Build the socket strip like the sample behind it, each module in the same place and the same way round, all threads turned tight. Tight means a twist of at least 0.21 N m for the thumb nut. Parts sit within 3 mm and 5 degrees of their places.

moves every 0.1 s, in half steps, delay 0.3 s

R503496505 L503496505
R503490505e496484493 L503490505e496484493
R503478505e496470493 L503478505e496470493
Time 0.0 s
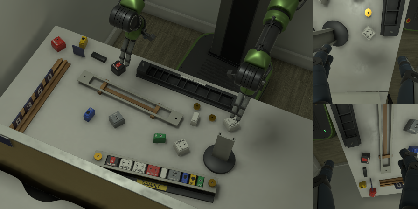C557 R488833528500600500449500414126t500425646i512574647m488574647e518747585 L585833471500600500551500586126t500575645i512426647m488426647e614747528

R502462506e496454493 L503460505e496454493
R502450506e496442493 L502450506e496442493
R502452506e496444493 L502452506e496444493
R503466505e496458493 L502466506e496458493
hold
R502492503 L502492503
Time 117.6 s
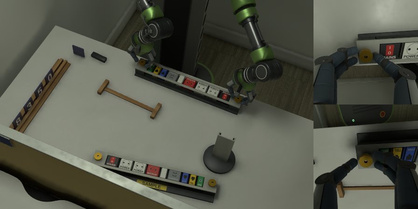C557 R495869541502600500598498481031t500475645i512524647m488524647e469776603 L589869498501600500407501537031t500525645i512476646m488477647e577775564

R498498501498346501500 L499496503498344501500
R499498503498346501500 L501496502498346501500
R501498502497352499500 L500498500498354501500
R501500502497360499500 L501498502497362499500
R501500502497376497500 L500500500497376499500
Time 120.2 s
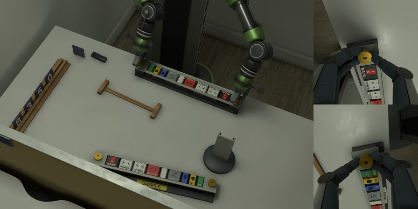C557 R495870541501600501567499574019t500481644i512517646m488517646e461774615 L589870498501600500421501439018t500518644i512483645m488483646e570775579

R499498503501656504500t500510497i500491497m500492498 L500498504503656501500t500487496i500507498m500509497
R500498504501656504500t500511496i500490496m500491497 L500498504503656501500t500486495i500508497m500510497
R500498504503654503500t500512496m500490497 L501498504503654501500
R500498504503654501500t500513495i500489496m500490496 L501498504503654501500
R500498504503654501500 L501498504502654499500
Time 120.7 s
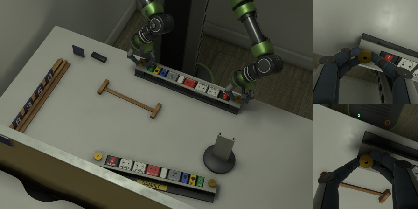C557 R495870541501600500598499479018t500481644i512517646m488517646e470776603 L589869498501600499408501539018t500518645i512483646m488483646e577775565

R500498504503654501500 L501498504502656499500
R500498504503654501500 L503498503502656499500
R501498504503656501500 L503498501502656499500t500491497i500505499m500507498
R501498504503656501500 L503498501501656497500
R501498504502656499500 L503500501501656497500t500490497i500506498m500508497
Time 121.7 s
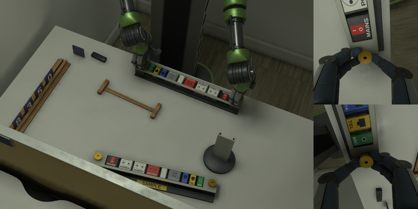C557 R495870541500600500433500425018t500481644i512516646m488516646e470776604 L590870499499600500579501561019t500519645i512483646m488483646e575776566

R500498500499654498500 L500498500499654498500
R500498500499650498500 L500498500499650498500t500489496i500507498m500508497
R500498500498642501500 L498500501497644499500t500488496m500509497
R498498501498632501500 L498500501497632499500t500486495i500509497m500511496
R498498501496616501500 L498500501497616499500
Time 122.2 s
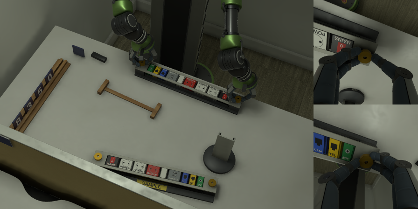C557 R495870541499600501402499520018t500481644i512516646m488516646e467774619 L590870498499600501593501462019t500518645i512483646m488483646e575775581

R500498500496594500500 L498498501496594500500
R500498500496560500500 L500498500496560500500m500510497
hold
Lt500488496i500507498m500509497
Lt500491497i500505498m500507498
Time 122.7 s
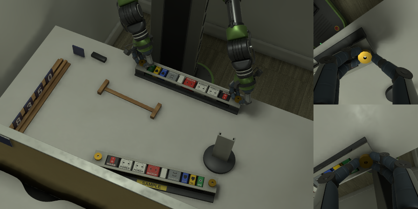C557 R495870541500600502442499581018t500481644i512516646m488516645e462772626 L590870498500600501542501409018t500518645i512483646m488483646e572773589

Lt500492497
R500498500498500501500
hold
Lt500491497
Li500506498
hold
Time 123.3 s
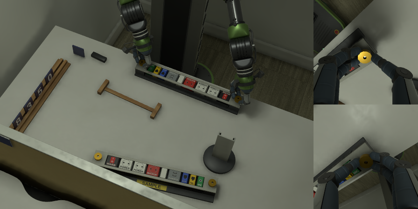C557 R495870541500600501446500584018t500481644i512516646m488516645e462772627 L590870498500600500538500407019t500518645i512482646m488482646e572773590

hold
R501498497
L497500499
hold
Lm500508497
Lt500489496i500508498m500509497
Lt500488495i500509497m500510496
Lt500487495m500511496
Rt500511497i500490497m500491497 L500498500t500488496m500510497
R499496498t500505499i500495499m500496499 Lt500495499i500504499m500504499
R499494498t500499500i500501500m500501500 L500496500t500501500i500499500m500499500
R500494500500482500500t500498500i500501500m500501500 L498496501500482500500t500502500i500498500m500498500
R500494500500458500500t500497500i500502500m500502500 L498494501500458500500t500503500i500497500m500497500
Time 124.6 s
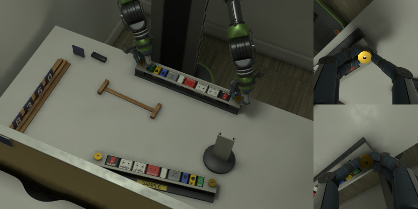C557 R495870540500600500446500584018t500481645i512517646m488517646e462772627 L590870498500600500538500407019t500518645i512482646m488483646e572773590

R501496502500426500500t500497499i500502499m500502499 L500496500500426500500t500503500i500496500m500497500
R503496501499400498500 L503496501500400500500i500497500m500497500
R504498500499378498500t500499500 L504498500500380500500i500499500
R504496499499362496500i500501500m500501500 L504498499499364498500
R504498499499352496500i500503501m500502501 L504498499499354498500
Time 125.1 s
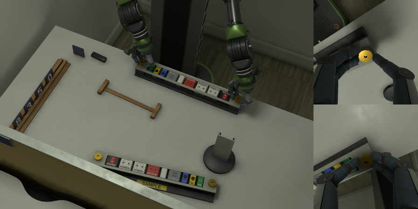C557 R495869541499600501423499564026t500477644i512520646m488520645e464773626 L589869498499600501564501423027t500523645i512478646m488479647e574774588

R502498499500348496500t500499501m500503501 L502498499499346498500t500501500i500499500m500499500
R501498502501346497500 L500498500499344498500
R499498503502346499500t500499501i500502500 L499498503502344499500t500502500m500499500
R498498505502344499500t500499500 L499498503502344499500i500499500m500499500
R498498505502344499500 L500496504503344501500
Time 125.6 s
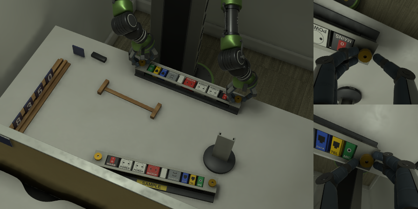C557 R496869540500600499404500473029t500476645i512523647m488523646e468775613 L590869498499600499600501509029t500524645i512477646m488477647e575775575

R498498505503344501500 L500496504503344501500
R499498503503344501500 L500496504503346501500
R499498503503346501500 L499498503503346501500
R499498503502346499500 L499498503503346501500
R499498503500346500500 L499498503501344502500
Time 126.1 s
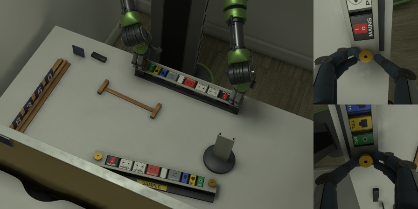C557 R495869541500600499476499403031t500475645i512524647m488523646e471776599 L589869498500600499542501591032t500525645i512477646m488476647e576775561

R499498503500346500500 L499498503501344502500
R499498503500344500500 L499498503501344502500
R497498503501344502500 L497498503501346502500
R496498501501344502500 L497496503501346502500
R496498501501344502500 L497496503501346502500
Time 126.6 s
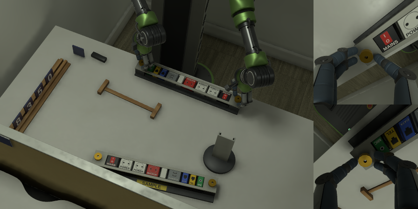C557 R495869541501600500571499430031t500475645i512524647m488523646e472775598 L589869498501600499443501582032t500525645i512477646m488476647e578775559

R498500501500346500500 L498496501499344503500
R498500501498346501500 L498498501499344503500
R498498501498346501500 L498498501499344503500
R498498501498344501500 L498498501498344501500
R499498503497346499500 L499498503498348501500
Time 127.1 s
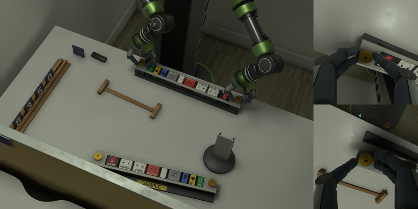C557 R495869540501600501596499527031t500475645i512524647m488523646e466775608 L589869498501600500400501492032t500525645i512477646m488476647e574776570

R501498502497354499500 L499498503498356501500
R501498502497364499500 L501498502497364499500
R501500502497380499500 L500500500497380499500
R500502500497398499500 L501500497497398499500
R500500496495430498500 L499500496496430500500
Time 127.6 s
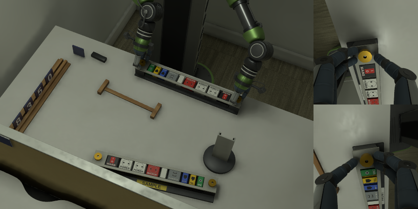C557 R495869540500600502528498596031t500475645i512524647m488523646e458773620 L589869498500600502454501411032t500525645i512477646m488476647e569774584

hold
R499498496497484499500
R500500500
hold
hold
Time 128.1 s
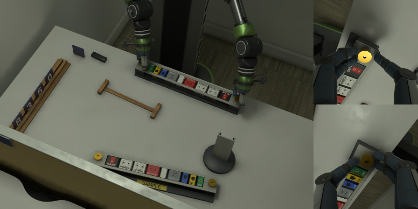C557 R495869540500600500482500598031t500475645i512524647m488523646e459772625 L589869498500600500499500400032t500525645i512477646m488476647e570773589

hold
hold
R499500503
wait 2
R501502502t500504500i500495500m500496500 L501500502t500496500i500504500m500505500
R501502502 L501502502
R501502502t500504500i500495500m500496500 Lt500496500m500505500
R499502503500504500500t500504500i500496500m500496500 L501502502500504500500t500496500i500504500m500504500
R499500503500526500500t500503499i500497499m500498499 L501500502500524500500t500498499i500501500m500502499
